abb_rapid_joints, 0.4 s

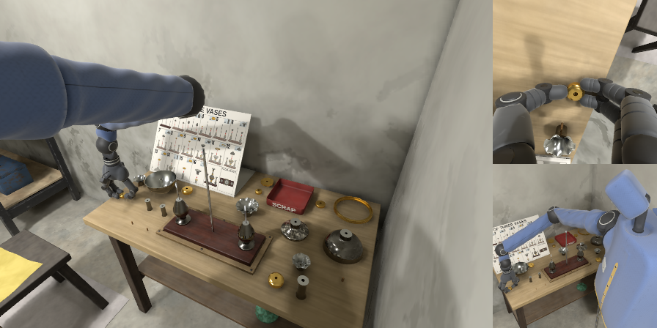R joints 55 58 -78 86 -68 -16 76, 714 -508 723, 3 2 -100, 81 58 4, 18, tips 0 -23 158, 15 17 160, -15 19 160. Torso joints 808. Base. Camera -375 -378 1493, 67 -50 -54, -61 -79 -2
MoveAbsJ [55.1,58.2,-78.1,85.9,-67.9,-16.4,76.5], vmax, fine, tool0;
g_MoveTo 18.3;
Set_thumb [0.0,-22.7,158.1];
Set_index [15.2,17.4,159.5];
Set_middle [-15.2,18.9,159.8];
Set_torso [807.7];
Set_base [0.0,0.0,0.0];

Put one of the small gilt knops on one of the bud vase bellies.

MoveAbsJ [55.5,58.6,-77.8,86.7,-68.7,-16.3,77.0], vmax, fine, tool0;
g_MoveTo 3.7;
Set_thumb [0.0,-16.9,155.9];
Set_index [15.2,13.5,157.6];
Set_middle [-15.2,13.9,157.6];
